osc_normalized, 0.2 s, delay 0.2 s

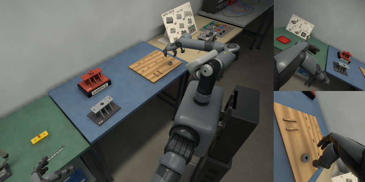R 393 -668 104, 6 -32 -94, 98 17 0, 52, tips 17 13 124, 27 81 125, 6 81 124, -13 40 67. L 459 483 308, 12 -85 -51, -98 -19 9, 96, tips 17 13 122, 29 -106 123, 6 -107 125, -18 -107 121. Base. Camera 49 585 954, 34 -62 -70, -90 -44 -4

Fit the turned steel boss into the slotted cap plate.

[-0.001, -0.013, -0.090, 0.000, 0.000, 0.000, -0.09, 0.000, 0.000, 0.000, 0.000, 0.000, 0.000, 0.000, 0.000, 0.000, 0.000, 0.000, 0.000, 0.000, 0.000, 0.000, 0.000, 0.000, 0.000, -1.00, 0.000, 0.000, 0.000, 0.000, 0.000, 0.000, 0.000, 0.000, 0.000, 0.000, 0.000, 0.000, 0.000, 0.000, 0.000]
